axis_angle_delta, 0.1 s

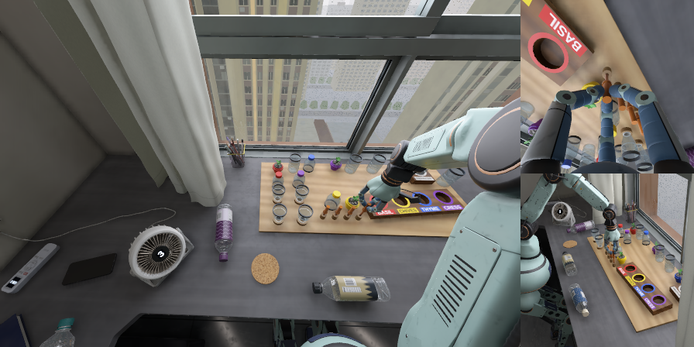R 418 -196 117, 0 0 -100, -41 91 0, 9, tips 0 -13 146, 11 5 146, -11 6 146. Base. Camera 55 212 691, 67 1 -74, 2 -100 0

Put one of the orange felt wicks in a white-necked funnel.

position: 0.2 0.7 4.5; gripper: 0.0; thumb: 0.0 0.3 -0.1; index: -0.4 -0.2 -0.2; middle: 0.4 -0.2 -0.2
